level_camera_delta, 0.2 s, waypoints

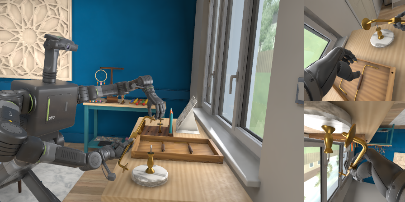R -84 335 984, 69 -53 49, -4 65 76, 12, tips 15 34 124, 24 61 125, 5 60 125, -10 43 56, -22 42 50. L 23 266 1241, 0 100 0, -68 0 73, 37, tips 15 -21 124, 21 -73 125, 4 -73 125, -13 -72 121, -28 -74 109. Base. Camera 499, 1 14 99, 100 -5 0

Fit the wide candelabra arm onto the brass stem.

R508494496492502482488t502533485i497483493m500483491r500500500l500500500 L500500500500500500501t500500500i500500500m500500500r500500500l500500500 B500500500
